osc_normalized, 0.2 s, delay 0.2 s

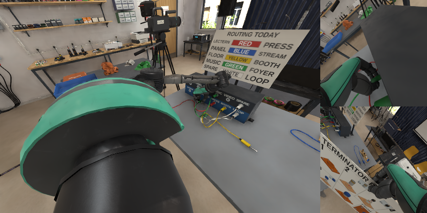R 582 -330 372, -6 0 -100, 71 70 -4, 0, tips 16 40 125, 21 53 126, 5 51 123, -13 48 122, -27 49 108. L 484 525 42, 4 1 -100, 27 -96 0, 9, tips 16 -34 124, 24 -59 125, 6 -57 125, -10 -43 56, -22 -42 51. Base. Head 69 37. Camera 72 81 479, 23 74 -63, 93 -36 -9

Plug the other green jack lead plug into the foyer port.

[0.000, 0.000, 0.000, 0.000, 0.000, 0.000, 1.00, 0.000, 0.000, 0.000, 0.000, 0.000, 0.000, 0.000, 0.000, 0.000, 0.000, 0.000, 0.000, 0.000, 0.000, 0.000, 0.004, -0.013, 0.020, 0.000, 0.000, 0.000, 1.00, 0.000, 0.000, 0.000, 0.000, 0.000, 0.000, 0.000, 0.000, 0.000, 0.000, 0.000, 0.000, 0.000, 0.000, 0.000, 0.000, 0.000, 0.000, 0.000, 0.000]
